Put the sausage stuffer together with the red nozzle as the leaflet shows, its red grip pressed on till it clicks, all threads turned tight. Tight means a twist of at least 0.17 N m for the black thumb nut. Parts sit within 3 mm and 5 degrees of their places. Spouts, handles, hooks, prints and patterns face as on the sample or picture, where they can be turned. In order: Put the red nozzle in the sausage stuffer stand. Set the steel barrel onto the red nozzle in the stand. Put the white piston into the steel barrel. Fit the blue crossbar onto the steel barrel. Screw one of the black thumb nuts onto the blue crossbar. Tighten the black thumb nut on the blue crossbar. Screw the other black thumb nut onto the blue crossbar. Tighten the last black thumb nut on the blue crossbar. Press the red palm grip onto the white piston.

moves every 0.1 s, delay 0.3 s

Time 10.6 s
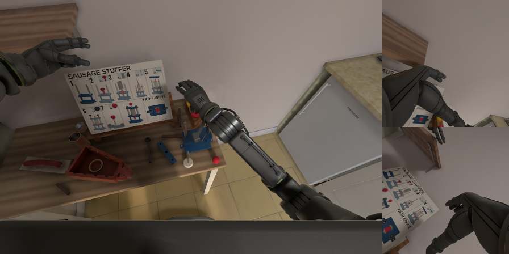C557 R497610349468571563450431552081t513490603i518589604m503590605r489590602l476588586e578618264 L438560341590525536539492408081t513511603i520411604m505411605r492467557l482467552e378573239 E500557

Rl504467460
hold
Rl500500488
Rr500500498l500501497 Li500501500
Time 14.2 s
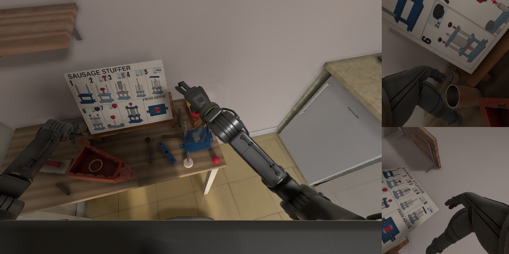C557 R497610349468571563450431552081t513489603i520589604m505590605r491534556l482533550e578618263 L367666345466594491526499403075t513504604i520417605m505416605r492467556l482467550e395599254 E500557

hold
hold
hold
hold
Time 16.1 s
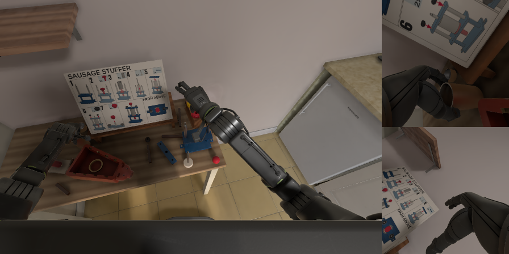C557 R497610349468571563450431552081t513489603i520589604m505590605r491534556l482533550e578618264 L363675346464593490525500403055t513494604i520427605m505426605r492467556l482467550e401602262 E500557

Lt500495500i500502500m500502500
Lt501484499i499506500m500505499r500499498l500500498
Lt502475497i499511499m500509498r500500497l501500498
Lt502474496i499512499m500511498
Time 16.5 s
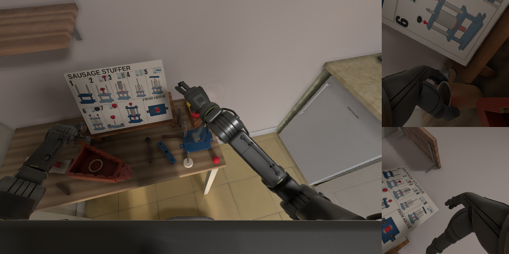C557 R497610349468571563450431552081t513489603i520589604m505590605r491534556l482533550e578618264 L363677346464593491525500403051t512494604i520431605m505431605r492467556l482467550e402602263 E500557

L501498499t502474495i499513498m500513497r500500498l501499498
L501496499r500500498
L501492499r500500498l500500498
L501487499r500500498l500500498
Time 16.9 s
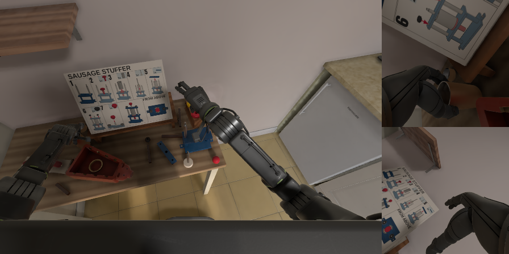C557 R497610349468571563450431552081t513489603i520589604m505590605r491534556l482533550e578618264 L363677346464593491525500403047t513491605i520431605m505431605r492467553l482467548e402602263 E500557

L501483499
L502483498i498514498r500500498l500499498
L502486499
L502490499
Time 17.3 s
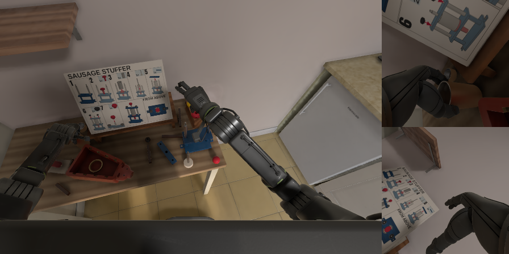C557 R497610349468571563450431552081t513489603i520589604m505590605r491534556l482533550e578618263 L363675346464593491525500403047t513490605i520431605m505431605r492466551l482467546e401602261 E500557

Li499514498r500499498l500499499
hold
hold
hold
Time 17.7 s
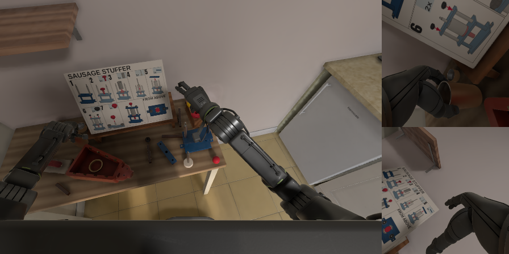C557 R497610349468571563450431552081t513489603i520589604m505590605r491534556l482533550e578618264 L363671346464593491525500403047t514490605i520431605m505431605r492466549l482466544e399600260 E500557

L502489499500501500500
L502479499500504500500r500499499l500500499
L504463499500508499500
L506451499500512499500
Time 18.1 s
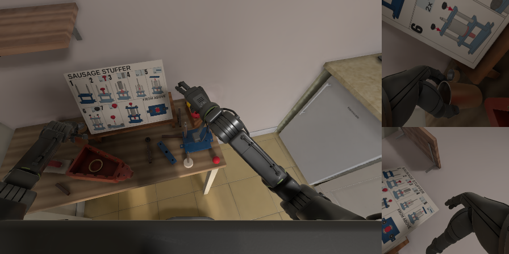C557 R497610349468571563450431552081t513489603i520589604m505590605r491534556l482533550e578618263 L363671346464593491525500403047t514490605i521431605m505431605r492465548l482465543e399600259 E500557

L511441501499516499500
L516437501499519499500
L523437500499521499500
L529442497499522499500
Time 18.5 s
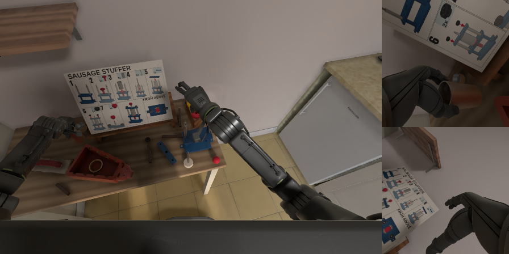C557 R497610349468571563450431552081t513489603i520589604m505590605r491534556l482533550e578618263 L364660346464593494516500401047t514490605i521431605m505431605r492465547l481465543e394596255 E500557

L535457492499520499500
L540473487500518499500
L545487484500516500500
L547492484500515500500
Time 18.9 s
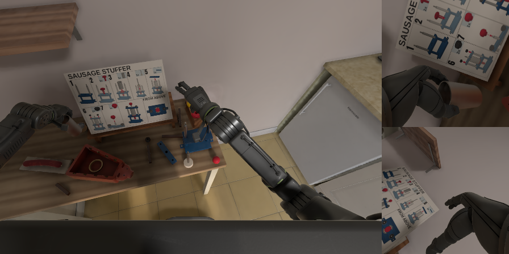C557 R497610349468571563450431552081t513489603i520589604m505590605r491534556l482533550e578618263 L371641347464593501493499400047t514490605i521431605m505431605r492465547l481465543e385585250 E500557

L541491488500511500500
L531489493500508500500
L519490497
hold
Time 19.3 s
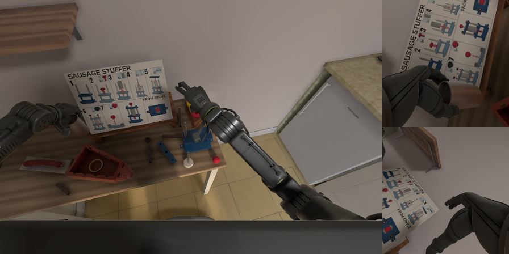C557 R497610349468571563450431552081t513489603i520589604m505590605r491534556l482533550e578618264 L385636343464593508475499403047t514490605i521431605m505431605r492465547l481465543e381579246 E500557

hold
hold
hold
B501498503
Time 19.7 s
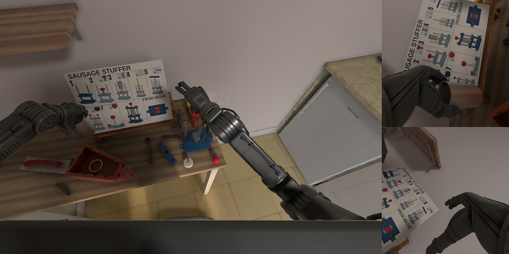C557 R497610349468571563450431552081t513489603i520589604m505590605r491534556l482533550e578618264 L391634342465593510470499404047t514490605i521431605m505431605r492465547l481465543e380578245 E500557

B503490511
B506479522
B509468534
B513459545
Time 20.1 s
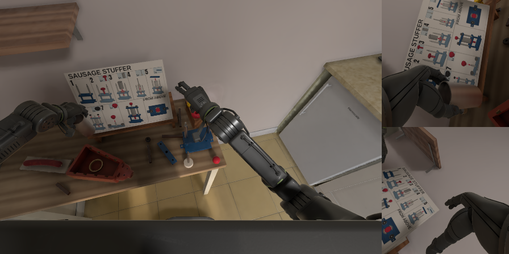C557 R498610349468571563450431552081t513489603i520589604m505590605r491534556l482533550e578618263 L391634342465593510470499404047t514490605i521431605m505431605r492465547l481465543e381578246 E500557

L505496499 B516450554
Lt500475495r499499500 B518444561
B520439567
B521437570
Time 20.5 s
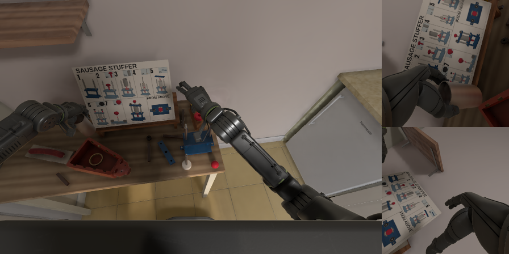C557 R498610350468571563450431552081t513489603i520589604m505590605r491534556l482533550e578618262 L392634343465593510470499404047t514490605i521431605m505431605r492465547l481465543e379578248 E500557

B522436571
B521437570
B520440567
B518445561
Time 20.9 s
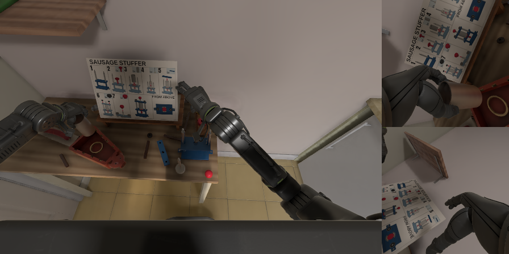C557 R497610350468571563450431552081t513489603i520589604m505590605r491534556l482533550e576618261 L391634343465593510470499405047t513490605i521431605m505431605r491464547l481465543e378578248 E500557

B516451554
B513459545
B509469534
B506480522
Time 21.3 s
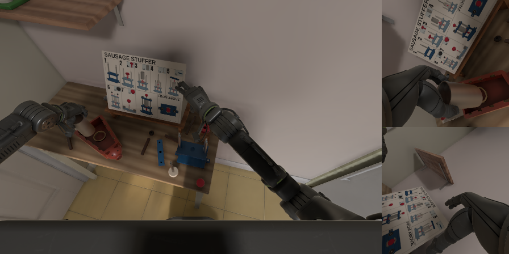C557 R497610349468571563450431552081t513489603i520589604m505590605r491534556l482533550e575618262 L390634342465593510470499404047t513490605i521431605m505431605r491464547l481465543e377578247 E500557

B503490510
hold
hold
hold
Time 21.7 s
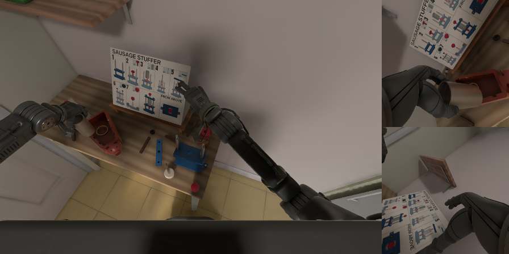C557 R497610349467571563450431552081t513489603i520589604m505590605r491534556l482533550e576618263 L390634342465593510470499404047t513490605i521431605m505431605r491464547l481465543e378577245 E500557

hold
hold
R503506493499499498500t500502501i500496501m500498500
R502513485497497496500t500505501i500495501m500495500
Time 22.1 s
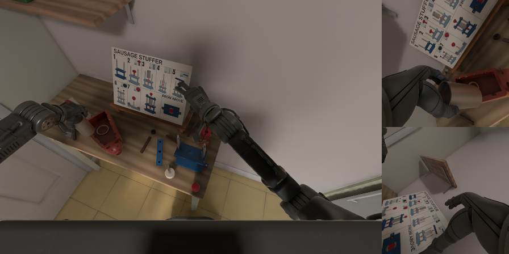C557 R497610349468571563450431552081t513489603i520589604m505590605r491534556l482533550e579618264 L391634342465593510470499404047t513490605i521431605m505431605r491464547l481465543e381577245 E500557

R502525475494494492500m500495500
R504534470491492488500t500504501m500499500
R510541474489490486500t500508501i500496500m500498500r500500499l501500499
R516545483488488485500t500501500i500499500r500499500l501500500
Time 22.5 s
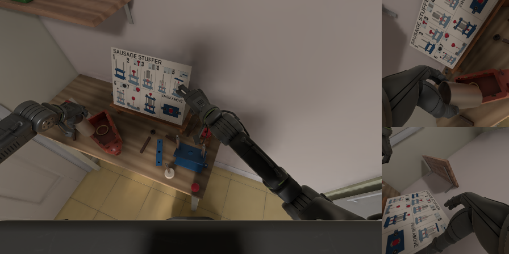C557 R497612347469573561447433553080t513493604i520585605m505586605r491534556l482533550e579618263 L391634342465593510470499404047t513490605i521431605m505431605r491464547l481465543e380578245 E500557

R522544497487487485500i500501500r500499500
R526542509487487485500r500500501
R528538518486487486500
R528535523486487486500
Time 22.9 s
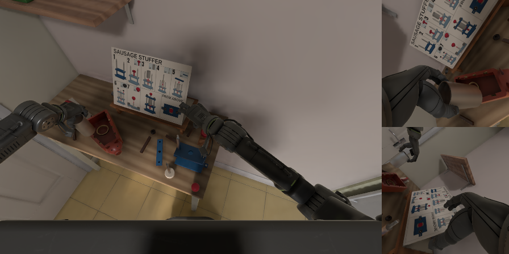C557 R501626339475584549432449552073t513498605i520582605m505584605r491533555l482533550e587615263 L391634342465593510470499404047t513490605i521431605m505431605r491464547l481465543e380578245 E500557

R527534524486486487500
R526536523486486488500r500500499
R524540522485486489500
R523543521485487490500
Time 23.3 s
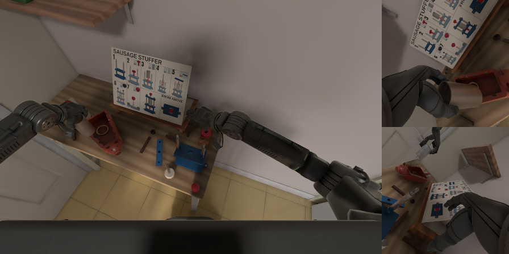C557 R509640344483593532417469547076t513496604i520584605m505584605r492534556l482533550e596604275 L391634342465593510470499404047t513490605i521431605m505431605r491464547l481465543e380578245 E500557

R520547519485487490500
R518548517486487491500
R514541512488489494500
R510531508492492496500
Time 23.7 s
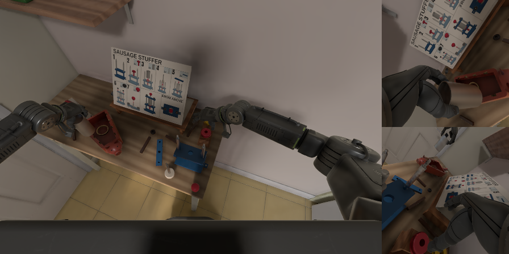C557 R517654352493599514408488537076t513495604i520584605m505584605r492534555l482533550e594594287 L391634342465593510470499404047t513490605i521431605m505431605r491464547l481465543e380577245 E500557

R506519503496495498500
hold
hold
hold
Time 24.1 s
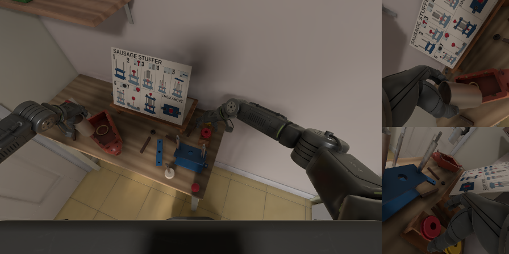C557 R521667356499600501403499526076t513495604i520584605m505584605r492534555l482533550e582595293 L391634342465593510470499404047t513490605i521431605m505431605r491464547l481465543e380577244 E500557

hold
hold
R500504498t500506500i500495500m500495500
R499510498499500499500
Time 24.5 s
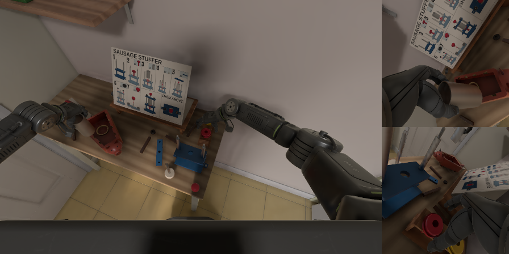C557 R521669356500600500403499525076t513495604i520584605m505584605r492534555l482533550e579596294 L391634342465593510470499404047t513490605i521431605m505431605r491464547l481465543e380577245 E500557

R499517497i500496500m500495500
R500519498t499505500i500496500m500495500
R500517498t499505500i500496500m500495500
R501513498t500505500i500496500m500495500
R501508498t500505500i500496500m500495500
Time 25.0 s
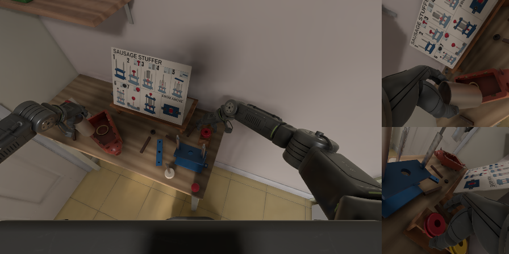C557 R521672356500600499403500525065t513501604i520579605m505579605r492534555l482533550e577597294 L391634342465593510470499404047t513490605i521431605m505431605r491464547l481465543e380577245 E500557

Rt500505500i500496500m500495500
Rt500504500i500496500m500495500
Rt500499500i500496500m501500500
Ri500496500
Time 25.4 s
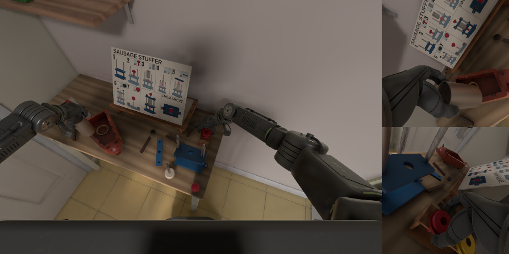C557 R521677356501600499403501525054t513507604i520574605m505573605r492534555l482533550e573599293 L391634342465593510470499404047t513490605i521431605m505431605r491464547l481465543e380577245 E500557

Rt500501500i501500500m500499500
Rt501511500i500498500m499495500r500500499l500500499
Rt501520498i499494500m499491499r500500497l500500498
R501498499t501523497i499490499m500489498
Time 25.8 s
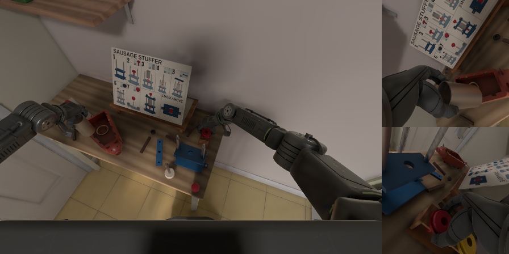C557 R521678356501600499403501525051t513507604i520570605m506571605r492534555l482533550e572599294 L391634342465593510470499404047t513490605i521431605m505431605r491464547l481465543e380577245 E500557

R501495499i499489499l501500498
R501488499t501521496i499488498m500487497r500500498l501500498
R501480498i499488499r500500498
R501469498i499489499m500488497r500500498l500500498
